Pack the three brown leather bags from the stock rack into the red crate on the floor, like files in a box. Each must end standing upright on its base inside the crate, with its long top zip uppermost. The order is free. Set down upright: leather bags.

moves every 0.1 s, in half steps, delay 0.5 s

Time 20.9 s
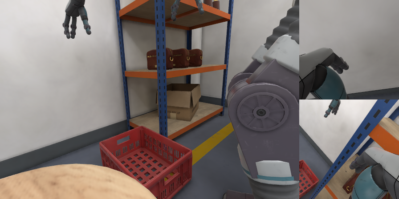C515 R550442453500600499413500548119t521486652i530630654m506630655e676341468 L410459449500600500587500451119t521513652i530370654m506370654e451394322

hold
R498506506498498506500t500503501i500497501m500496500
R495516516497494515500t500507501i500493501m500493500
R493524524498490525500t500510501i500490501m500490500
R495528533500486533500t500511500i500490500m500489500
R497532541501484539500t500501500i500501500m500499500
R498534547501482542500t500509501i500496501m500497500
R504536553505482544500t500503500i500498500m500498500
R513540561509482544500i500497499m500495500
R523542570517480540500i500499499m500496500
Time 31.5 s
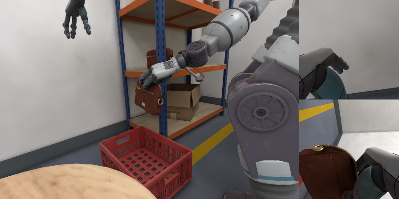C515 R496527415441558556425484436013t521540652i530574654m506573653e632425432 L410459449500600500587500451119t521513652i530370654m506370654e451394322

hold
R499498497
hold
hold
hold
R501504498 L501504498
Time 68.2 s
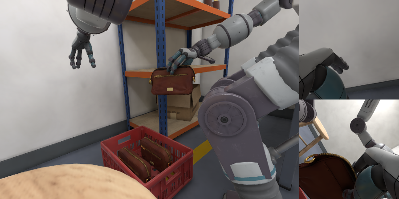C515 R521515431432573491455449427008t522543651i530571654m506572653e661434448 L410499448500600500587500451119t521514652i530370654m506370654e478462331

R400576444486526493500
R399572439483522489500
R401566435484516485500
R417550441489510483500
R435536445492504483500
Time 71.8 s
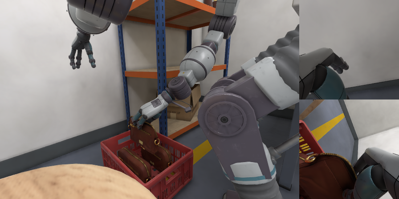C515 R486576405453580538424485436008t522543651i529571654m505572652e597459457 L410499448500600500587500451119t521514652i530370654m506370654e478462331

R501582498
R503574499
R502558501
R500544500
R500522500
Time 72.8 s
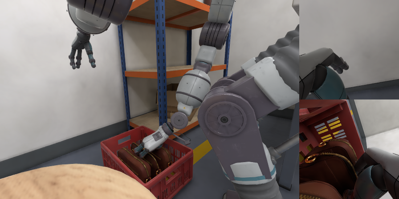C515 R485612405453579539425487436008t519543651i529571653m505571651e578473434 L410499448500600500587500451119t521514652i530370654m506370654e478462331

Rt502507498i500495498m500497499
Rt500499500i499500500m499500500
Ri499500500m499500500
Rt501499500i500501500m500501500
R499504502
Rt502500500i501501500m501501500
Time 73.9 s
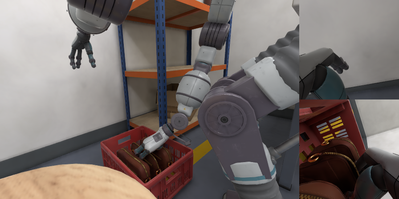C515 R486614406453580539425487436017t518539652i530576655m505577654e577473434 L410499449500600500587500451119t521514652i530370654m506370654e478462331

Rt502485500i500507501m500516500
Rt499495501m499506501
R500498500m499498501
R500478500t498504500i500499500m500494501
R500450500t499504500
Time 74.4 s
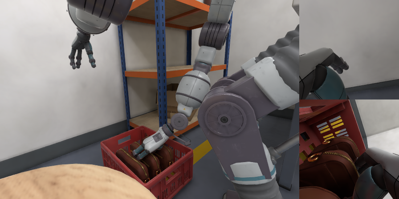C515 R486614406454580539424487436060t523517653i530598654m507597653e577473434 L410499449500600500587500451119t521514652i530370654m506370654e478462331

R500420500499500502500m500498500
R499398497498500506500
R498380499498500511500t500502500e569462567
R498374499498498513500e563458565
R497378501498498513500e551458557
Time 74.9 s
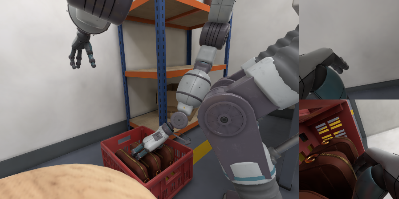C515 R486609406454580539424488436065t522514653i530599655m506600654e581471438 L410499449500600500587500451119t521514652i530370654m506370654e478462331

R497390501498500513500e542462549
R496410502500500512500
R497430501499498509500
R497458501498498506500
hold
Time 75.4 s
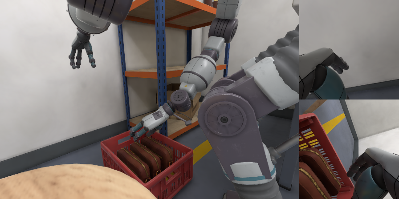C515 R485580405448577537426481436062t522516653i530599655m506599654e598462453 L410499449500600500587500451119t521514652i530370654m506370654e478462331

R500500500
hold
hold
hold
hold
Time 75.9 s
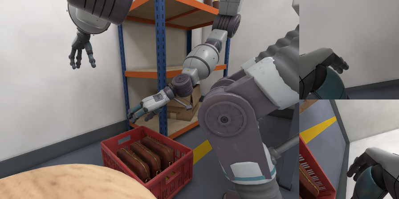C515 R484564406443574536428476436062t522516653i530599655m506599654e604456460 L410499449500600500587500451119t521514652i530370654m506370654e478462331

hold
hold
hold
hold
hold
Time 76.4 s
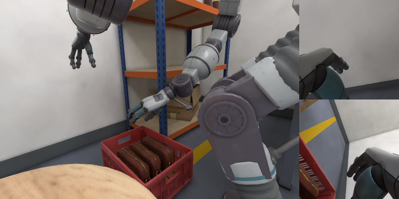C515 R484564405443574536428475436062t522516653i530599655m506599654e604456460 L410499449500600500587500451119t521514652i530370654m506370654e478462331

hold
hold
hold
hold
hold
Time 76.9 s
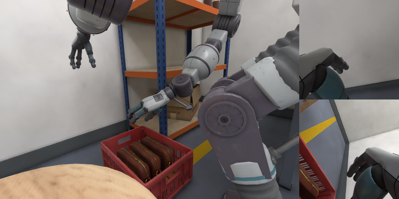C515 R484564405443574536428475436062t522516653i530599655m506599654e604456460 L410499449500600500587500451119t521514652i530370654m506370654e478462331

hold
hold
hold
hold
hold
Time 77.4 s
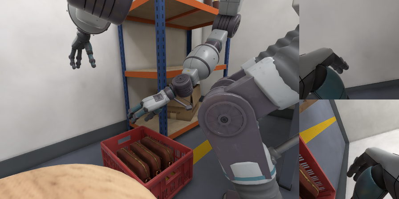C515 R484564405443574536428475436062t522516653i530599655m506599654e604456460 L410499449500600500587500451119t521514652i530370654m506370654e478462331

done
